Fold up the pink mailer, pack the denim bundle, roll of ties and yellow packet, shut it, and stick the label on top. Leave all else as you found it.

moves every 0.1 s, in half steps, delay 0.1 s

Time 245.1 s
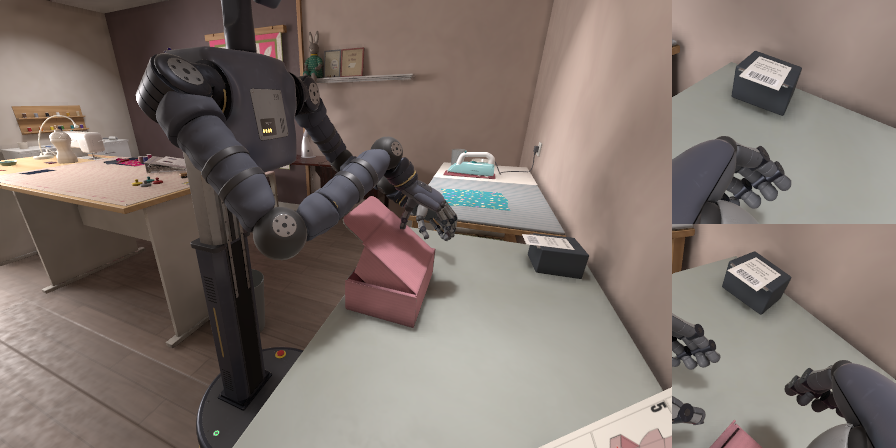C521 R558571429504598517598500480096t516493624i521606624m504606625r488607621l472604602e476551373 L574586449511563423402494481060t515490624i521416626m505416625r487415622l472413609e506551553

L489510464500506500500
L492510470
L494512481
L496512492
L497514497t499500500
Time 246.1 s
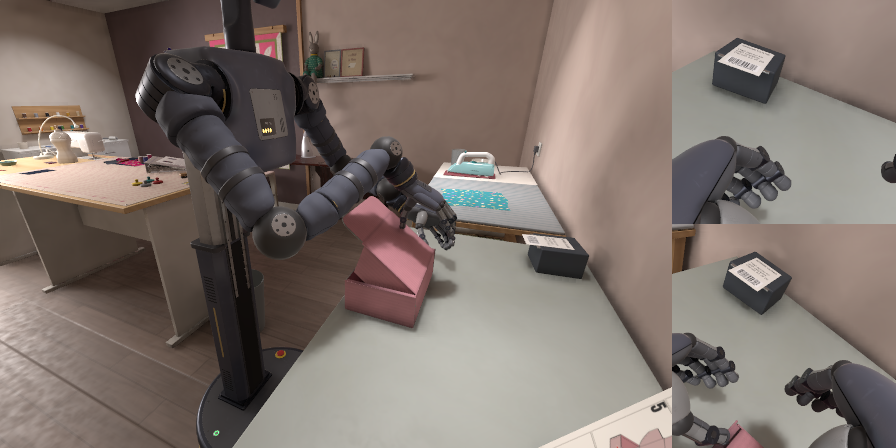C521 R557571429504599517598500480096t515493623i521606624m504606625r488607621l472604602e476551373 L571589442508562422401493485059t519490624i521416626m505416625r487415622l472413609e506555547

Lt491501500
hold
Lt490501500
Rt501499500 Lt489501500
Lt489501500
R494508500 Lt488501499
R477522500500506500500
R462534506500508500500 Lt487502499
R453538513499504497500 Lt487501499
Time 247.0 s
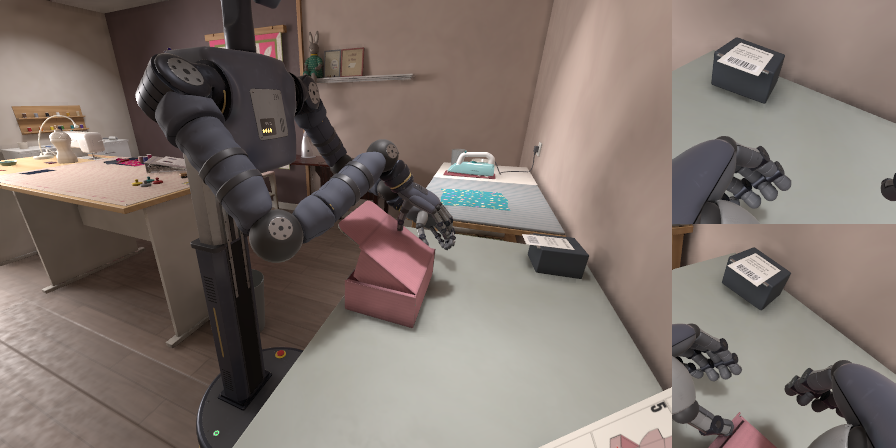C521 R554573430504598517597500478096t517495624i521606624m504606625r488607621l472604602e475552373 L572588442507562422401493485060t518491625i521416626m505416625r487415622l472413609e507555547

R445538523498500495500 Lt487501499
R434536530496500492500e458528500 Lt487501499
R429532535496500492500e457526502 Lt486501499
R429522535496500492500
R439518530494500487500 Lt486502498
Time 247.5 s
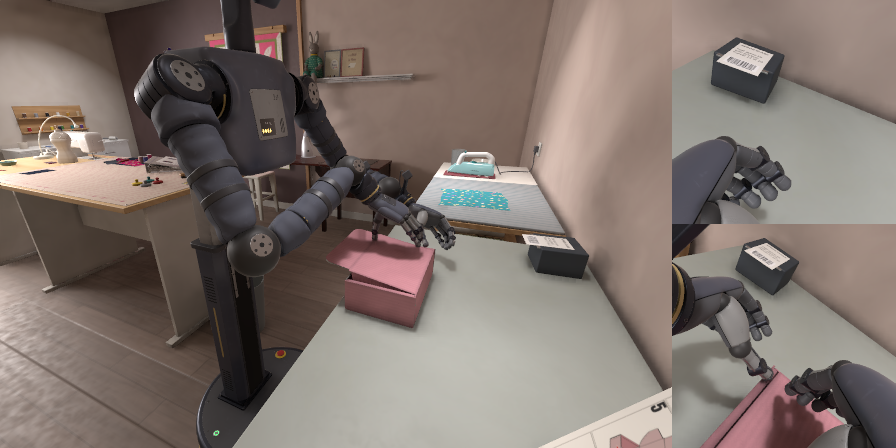C521 R538582437509598515597494477096t516494624i521606624m504606625r488607621l472604602e464559373 L571588441507562422401493485059t517490625i521416626m505416625r487415622l472413609e507555547

R457522521489500477500 L498516499t486502498
R473526512485500471500 Lt485502498
R485528507485500471500
R492528504488500475500e476508496
R497532501489500477500e480506495
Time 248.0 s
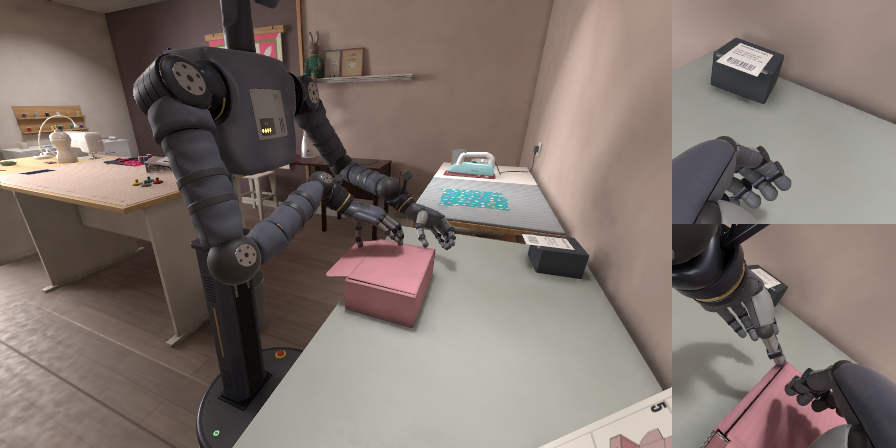C521 R530586441530595504593471479096t516494624i521606624m504606625r488607621l472604602e454564374 L571588441508562422401493485059t516490624i521416626m505416625r487415622l472413609e507555546

R503530497489500477500e482504496 Lt485502498
R508524494490500480500
R511518493491500482500
R513512492492500487500 Lt485502499
R506510496495500490500t499501500 L499516502
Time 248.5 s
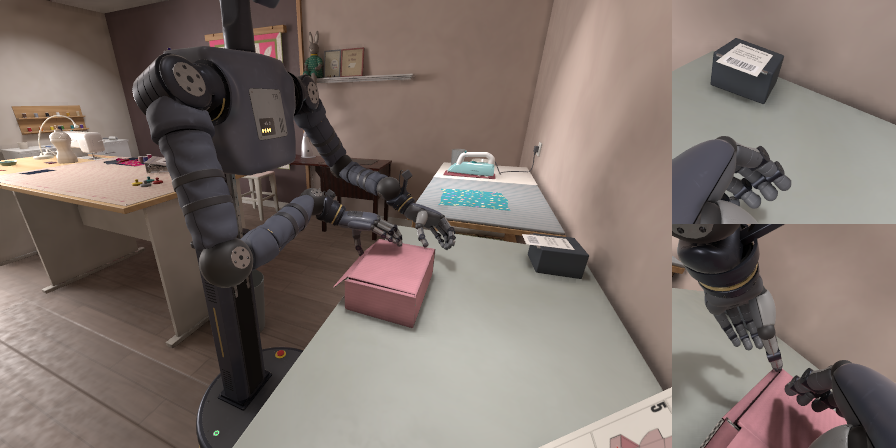C521 R531590441546589498587455482096t517491623i521606624m504606625r488607621l472604602e451565373 L571588441508562422401493485059t516490624i521416626m505416625r487415622l472413609e506555546

R486510504496502492500 L499514502t484503499
R471510511 L504508501504504499500
R467506516t499501500 L511498499506512500500
R472502514e490504505 L518492496508518503500t486503498
R480502510 L530496493509520503500
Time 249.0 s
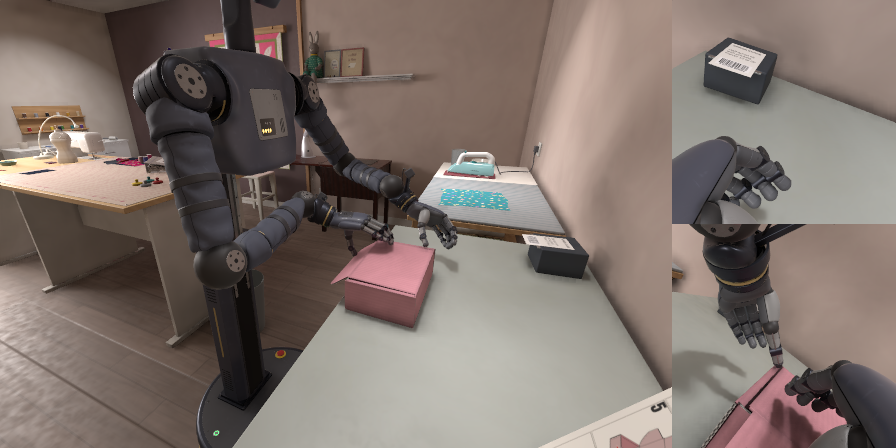C521 R524590443549587496586452482096t516492623i521606624m504606625r488607621l472604602e447567375 L572587440503563423401492490062t509492625i521416626m505416625r487415622l472413609e509553547

R487500508500500500500 L537500490507520505500t496500499
R487500506 L541498487505520504500t510499501
R487498506t499501501 L539502478505522504500t513498501
R485498506499500502500t499498501 L543512462503530503500t510498501
R490498505501498503500t500496500 L536522451500536500500e575452450
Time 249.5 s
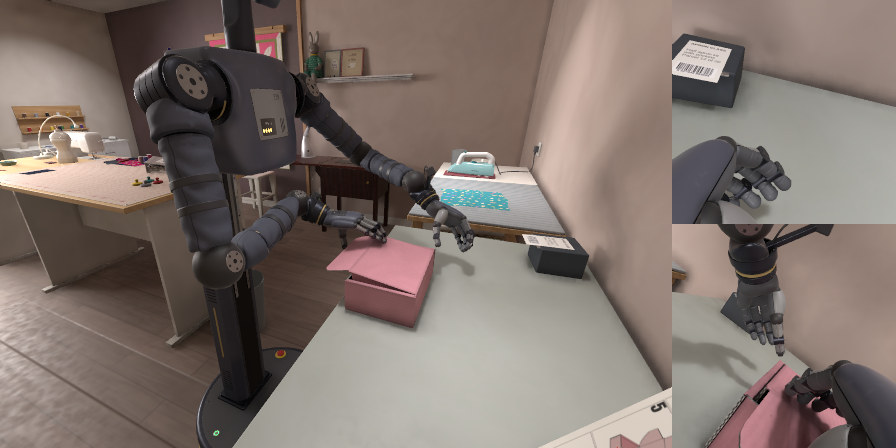C521 R520590445549587496586452482096t515492623i521606624m504607625r488607621l472604602e445568376 L581588436485567427401488509061t512492624i521416626m505416625r487415622l472413609e524543545

R500500500501500503500t500496499 L518526447495536496500t502499500
R508500496501500503500 L497526453494532494500
R510500495501500503500 L485520465494526494500
R508500494501500503500 L480512478496522492500
R510502495 L477508481496520492500
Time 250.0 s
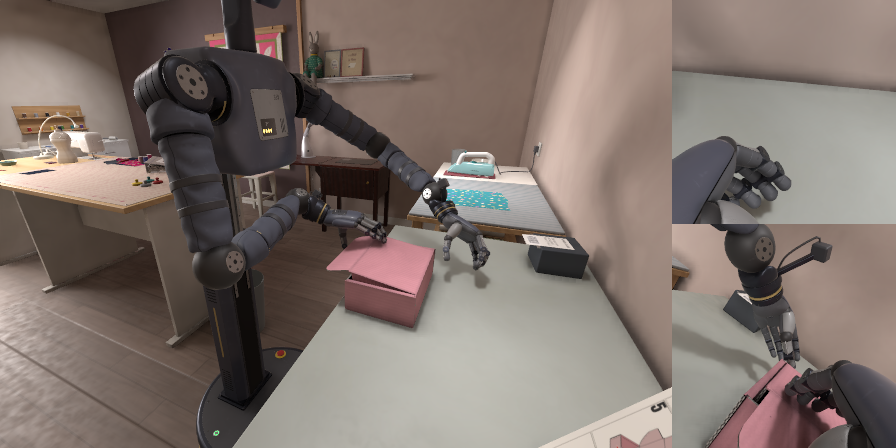C521 R521590445546589497587454482096t515488623i521606624m504607625r488607621l472604602e445568376 L582594424467566432408494539059t515490624i521416626m505416625r487415622l472413609e539533532

R513502494501500503500 L475508481496520494500
R518500491 L470510481496526494500
R520498490501500503500 L471506486496526494500
R521494488501500503500 L479502493498516495500
R521488488501500503500e520490492
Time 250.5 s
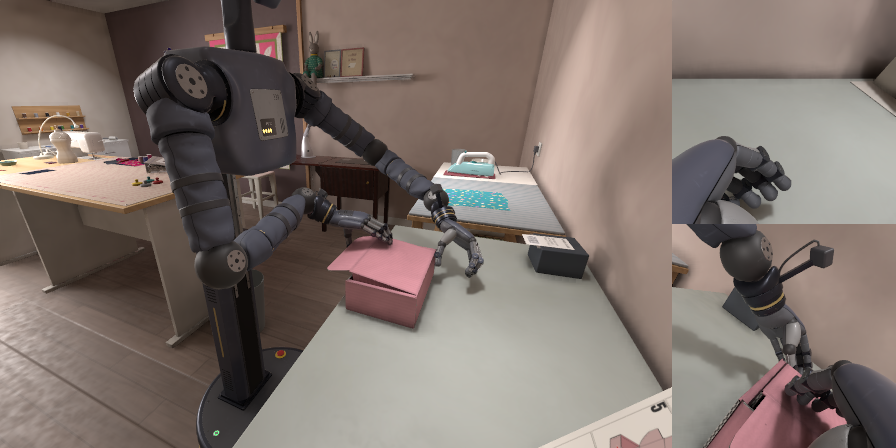C521 R525590443545589498588456481096t516486622i521606624m504607625r488607621l472604602e447567376 L576595421458565437417500555058t515489624i521416626m505416625r487415622l472413609e536539529

R525482488501500503500t499503501 Lt500503500
R531478485t499505502m500499501 Lt501506500
R534472482 L494504500t502509500
R536470481t499510503m500498501 Lt502512500
R541472480498500499500t499513505i500498501 Lt502513500
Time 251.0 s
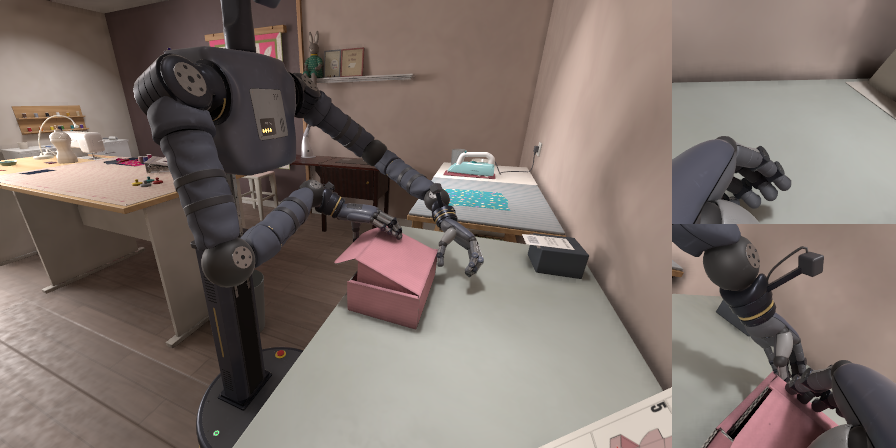C521 R530584440544590498588457481096t516479620i521607623m504608625r488607621l472604602e451565374 L576594421458565437417500556052t514483624i521416626m505416625r487415622l472413609e536540529

R541478480497500497500t499514505m500497501 Lt503514500
R536484481498500495500t499512504 Lt503514499
R533490484498500495500i500498501m500498500e518488489 Lt503512499
R528492486498500495500t500507502m500501499e518490491 Lt503510499
R525492490496500492500i500501500e513492494
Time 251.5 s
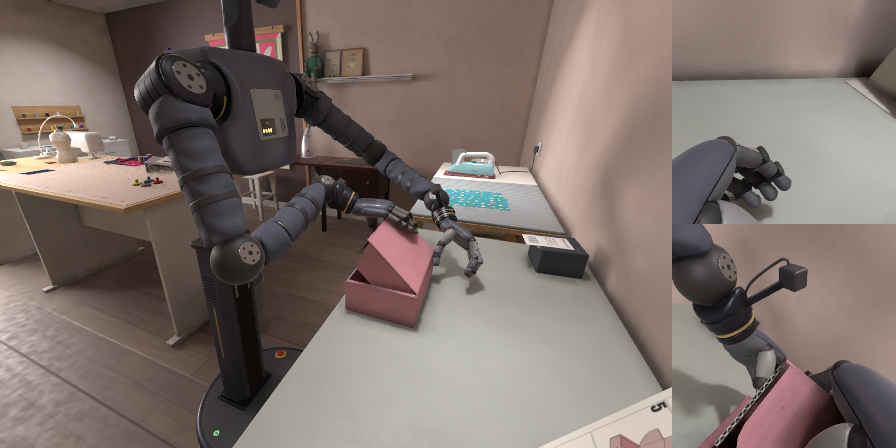C521 R540579436547588496587453482096t514491624i521605624m504604626r488607621l472604602e456562372 L575595421457565438418500557063t514494624i521416626m505416625r487415622l472413609e536540529

R520494490497500490500t501503501 Lt503505500
R505490498496500488500t501502500 Lt503503500
R472486514491502482500t501501500 Lt502501500
R441478528489500477500t501500500 Lt502499500
R426466538488500475500t501498499e473518516 Lt501498500
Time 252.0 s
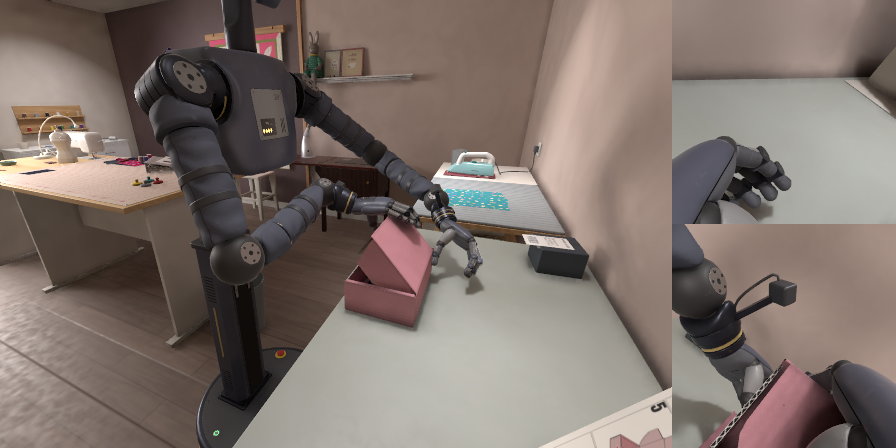C521 R539576436557582492581443485096t515493624i521605625m504606625r488607621l472604602e456562371 L575595421457565438418500557066t516497624i521416626m505416625r487415622l472413609e536540529

R431462533489500477500e482514515 Lt500498500
R461478520494500487500t500497499 Lt499496500
R489494507t500496499 Lt498496500
hold
Lt499498500
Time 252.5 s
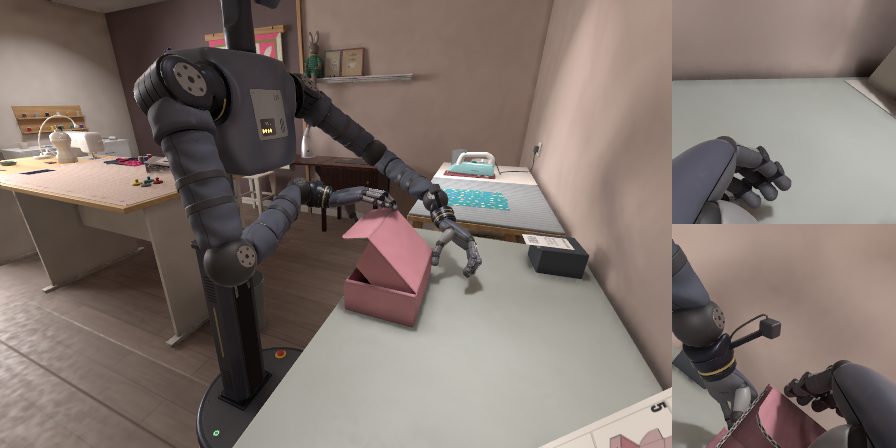C521 R528570441567573487572432488096t515489623i521605625m504606625r488607621l472604602e452565374 L575595421458566438417500556061t516492624i521416626m505416625r487415622l472413609e536540529

hold
hold
L499498502
L499498502
L499498502
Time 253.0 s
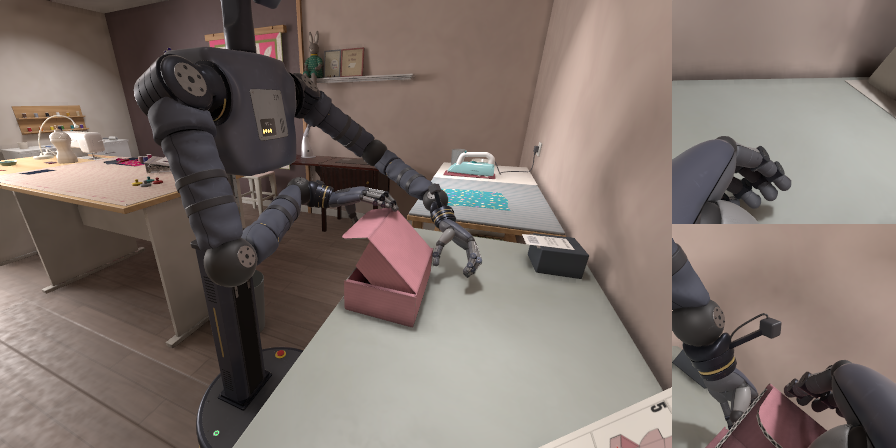C521 R528570441567574487573432488096t516488623i521605625m504606625r488607621l472604602e452565374 L575595421458566438417500556060t515491624i521416626m505416625r487415622l472413609e536540529

hold
hold
hold
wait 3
R485478507t499513502i500493501m500493500r500493500l500495503
R473458512t499518502i500488501m500488500r500488500l500491505
